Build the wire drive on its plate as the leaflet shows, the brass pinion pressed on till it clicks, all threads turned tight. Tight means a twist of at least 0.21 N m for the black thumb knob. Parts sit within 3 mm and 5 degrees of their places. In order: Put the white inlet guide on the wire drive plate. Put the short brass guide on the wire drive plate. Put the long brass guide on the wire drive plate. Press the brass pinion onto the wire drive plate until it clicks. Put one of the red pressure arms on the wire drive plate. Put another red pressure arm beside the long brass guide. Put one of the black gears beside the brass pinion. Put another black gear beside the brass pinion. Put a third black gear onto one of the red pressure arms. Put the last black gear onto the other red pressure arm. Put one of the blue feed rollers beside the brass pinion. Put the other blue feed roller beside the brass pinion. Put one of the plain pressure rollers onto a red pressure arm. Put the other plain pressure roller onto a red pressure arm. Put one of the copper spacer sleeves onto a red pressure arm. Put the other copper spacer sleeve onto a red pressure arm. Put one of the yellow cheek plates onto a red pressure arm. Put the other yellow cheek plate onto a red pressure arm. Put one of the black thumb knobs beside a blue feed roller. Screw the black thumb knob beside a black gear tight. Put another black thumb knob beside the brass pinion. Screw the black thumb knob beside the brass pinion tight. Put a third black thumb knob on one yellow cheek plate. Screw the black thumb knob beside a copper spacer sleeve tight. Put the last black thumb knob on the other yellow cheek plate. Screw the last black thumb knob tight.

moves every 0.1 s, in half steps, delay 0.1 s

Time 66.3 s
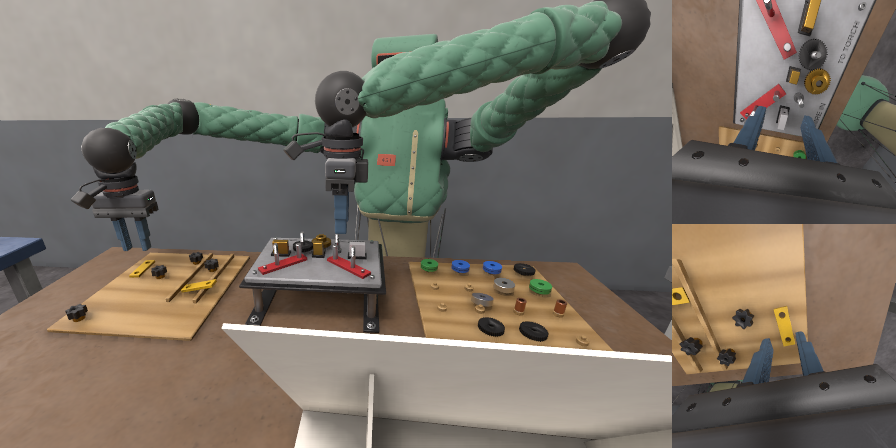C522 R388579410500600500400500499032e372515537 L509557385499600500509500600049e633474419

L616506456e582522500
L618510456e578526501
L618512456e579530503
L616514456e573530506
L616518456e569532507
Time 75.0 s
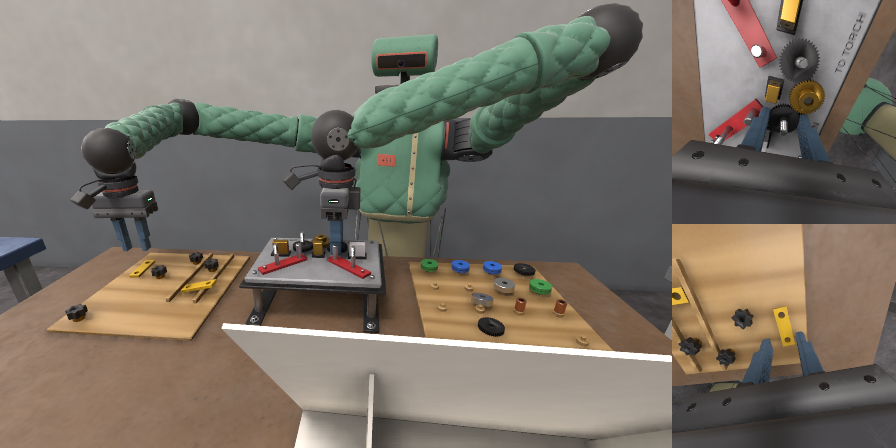C522 R388579410500600500400500499032e372515537 L500571394500600500509500600038e620478416

L501498502500500500510
L501498502500500500507
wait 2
L503488503
L505464502
L506442500500498500504e495484509
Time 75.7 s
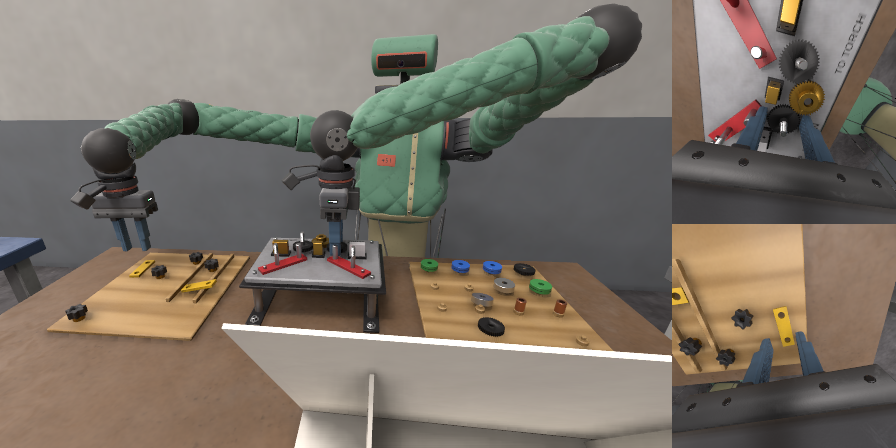C522 R388579410500600500400500499032e372515537 L500570394500600500509500600045e621477417

L513430495500492500500e500478511
L530436488500482500500e514482509
L561462469500462500500e537488507
L589486454500446500500e552494507
L604500446500438500500e559496509
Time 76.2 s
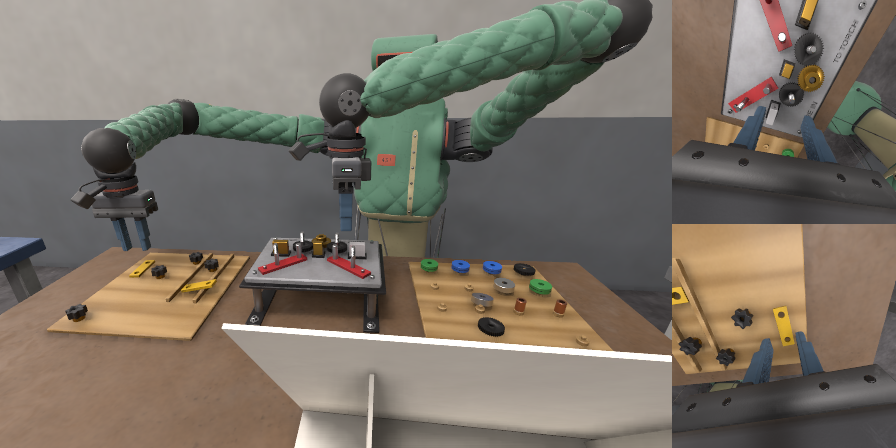C522 R388579410500600500400500499032e372514536 L509557389500600500488500599049e631470421

L605506446500436500500e559500509
L601510450500438500500e552502507
L602514449500436500500e550506506
L602518447500436500500e547510505
L602526447500436500500e557538492
